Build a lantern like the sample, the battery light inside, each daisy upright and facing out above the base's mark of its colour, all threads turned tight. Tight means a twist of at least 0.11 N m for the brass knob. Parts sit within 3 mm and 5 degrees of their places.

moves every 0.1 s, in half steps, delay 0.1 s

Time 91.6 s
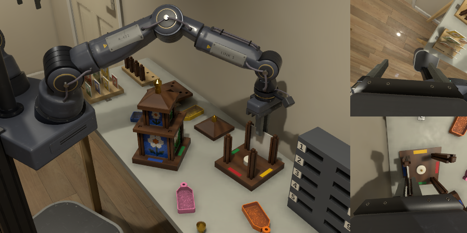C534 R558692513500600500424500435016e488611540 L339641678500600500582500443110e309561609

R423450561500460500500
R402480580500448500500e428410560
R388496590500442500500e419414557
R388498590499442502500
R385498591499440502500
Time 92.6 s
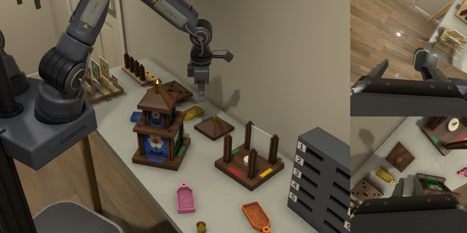C534 R510683552501600500502500400026e451572556 L339641678500600500582500443110e309561609

R388498590499440502500
R390498589500442500500
R388500590500442500500
R388500590500440500500
R388500590499440502500e443492518
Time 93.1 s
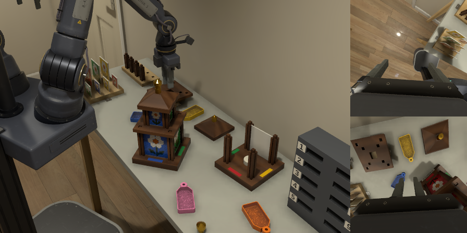C534 R482683576500600500551500414026e435565557 L339641678500600500582500443110e309561609

R391498588501442503500e446496521
R389500587501442503500
R388500590502440501500
R388500590502442501500
R390498589502442501500
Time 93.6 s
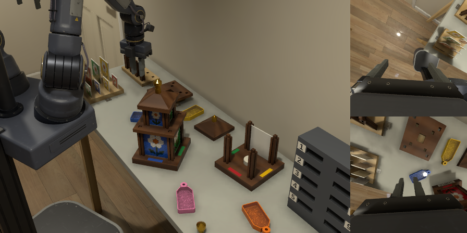C534 R451683601500600500590500457026e418564563 L339641678500600500582500443110e309561609

R390498589500442500500
R391498588500442500500e454520537
R389500589501440503500e454524541
R389500589501440503500e458528541
R390500589502442501500
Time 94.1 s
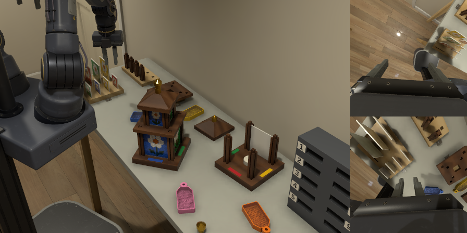C534 R425683622500600499600500503026e408568571 L338641678500600500582500443110e309561609

R393500589502444501500
R402508580502448501500
R418518566502456501500
R450530539502472501500
R477538518502486501500
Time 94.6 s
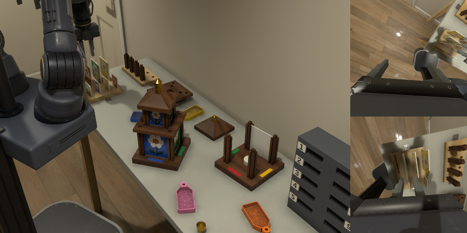C534 R399685644500600499588500548026e400578582 L338641678500600500582500443110e309561609

R496536503
R501528498
R502516496
hold
hold
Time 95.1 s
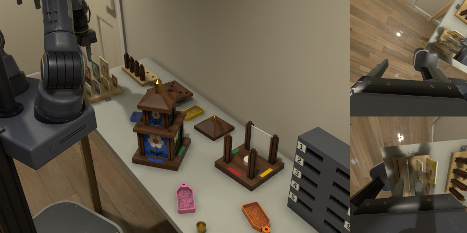C534 R396693647500600500584500553026e399583587 L338641678500600500582500443110e309561609

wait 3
R504498497
hold
hold
R500500496
hold
R499502497
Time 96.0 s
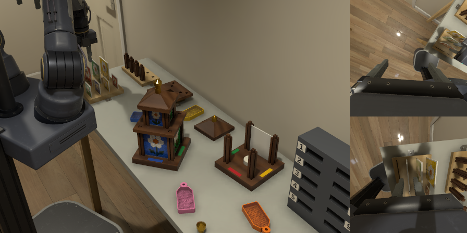C534 R397693646500600500585500553026e399583587 L338641678500600500582500443110e309561609

R499514497
R499528497
R500536496e489522517
R499532497e490520515
R499518497
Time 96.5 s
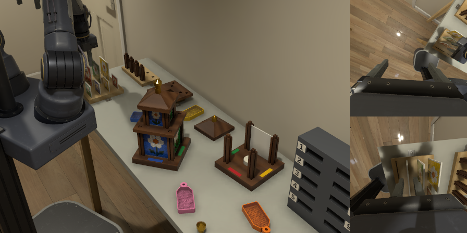C534 R396700646500600500585500553026e397586590 L338641678500600500582500443110e309561609

R501506498
hold
R502498496500500500474
hold
hold
hold
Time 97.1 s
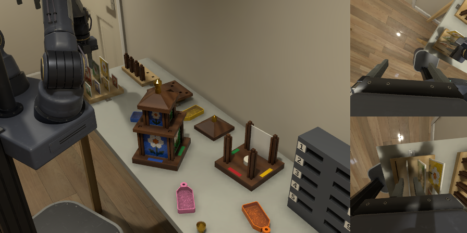C534 R396701646500600500585500553026e397587590 L338641678500600500582500443110e309561609

hold
hold
hold
hold
R503476499
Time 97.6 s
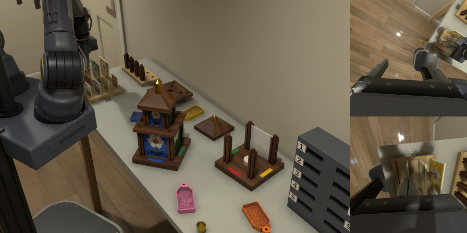C534 R396701646499600499585501553002e398587590 L338641678500600500582500443110e309561609

R504448497
R511412492
R522392480
R544388460
R566400438500498500500
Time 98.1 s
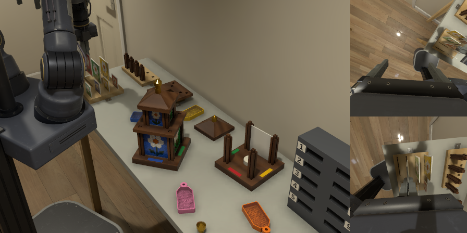C534 R401680642500600500585500553002e402575579 L338641678500600500582500443110e309561609

R589424420e550438418
R602444409498498499500
R605458406498498499500
R606460404498496499500
R606462404
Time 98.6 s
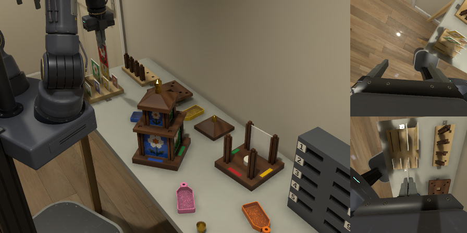C534 R423666623500600500584500555002e413563561 L338641678500600500582500443110e309561609

R609462403
R606462404500498500500
R606462404500496500500e539488412
R609462403
R604464403498498499500
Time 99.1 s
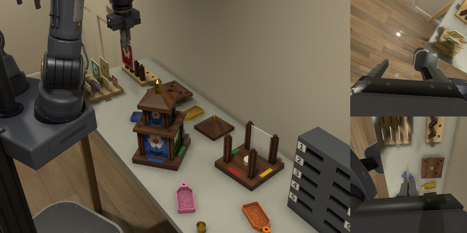C534 R450656599499600501582500557002e427557537 L339641678500600500582500443110e309561609

R605466402498498499500
R604470401499496497500
R605474399499496497500
R603476398
R602480395498498499500
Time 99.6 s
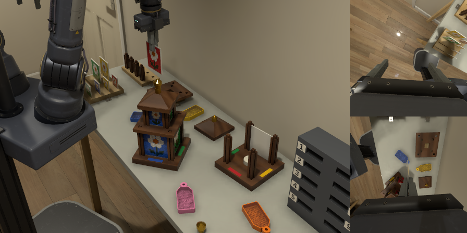C534 R477649574500600500581500559002e433558518 L339641678500600500582500443110e309561609

R603484393
R601490392500496500500
R598492389
R593498391
R592502388499498497500e535508554
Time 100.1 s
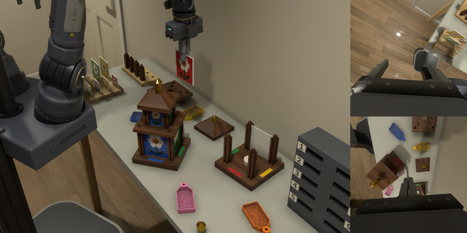C534 R502646546499600500579501561002e435559516 L339641678500600500582500443110e309561609

R592508383499496497500
R590512384
R585520384500496500500
R586524382
R579530388499496497500
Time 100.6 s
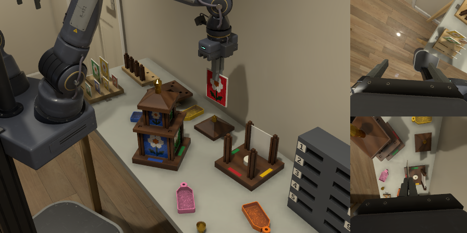C534 R525649517499600500578501563002e450565528 L339641678500600500582500443110e309561609

R572534391499496497500
R552546417
R532556447e554550492
R514552478e530532502
R503538495
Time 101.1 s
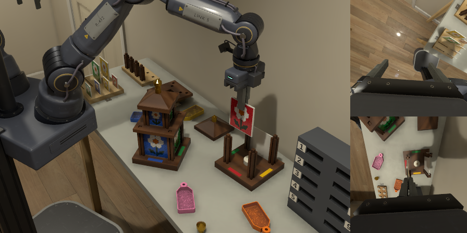C534 R540662496500600500577500564002e471581526 L339641678500600500582500443110e309561609

R497528501
R496524500
R497514501
hold
hold
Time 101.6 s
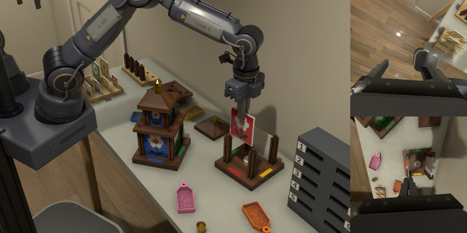C534 R540667496500600500577500564002e473583527 L339641678500600500582500443110e309561609

hold
hold
hold
R496498500
hold
R496498500
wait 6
R497500501
R496504503
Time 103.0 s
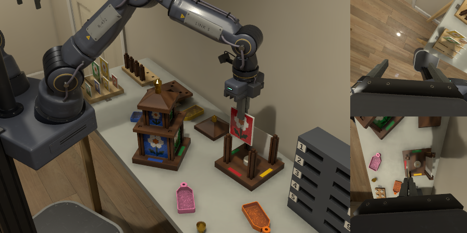C534 R540667496500600500577500564002e472582527 L339641678500600500582500443110e309561609

R496508503
R497508501
R498508499
R498510499
R498510499
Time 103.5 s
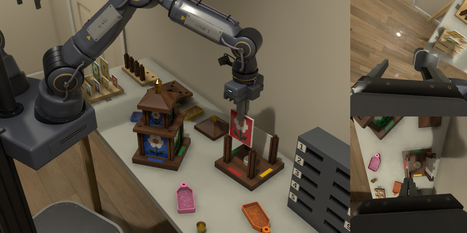C534 R539670496500600500577500564002e473583527 L339641678500600500582500443110e309561609

R496510498
R496508498
R498508499
R498510499
R498508499
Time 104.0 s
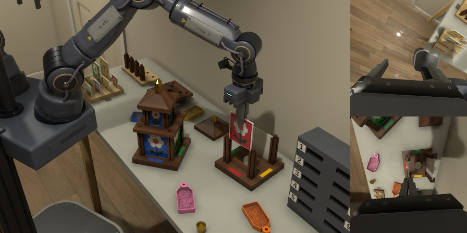C534 R539673496500600500577500564002e474584527 L339641678500600500582500443110e309561609

hold
hold
hold
R498516499
R498538499
R496556498
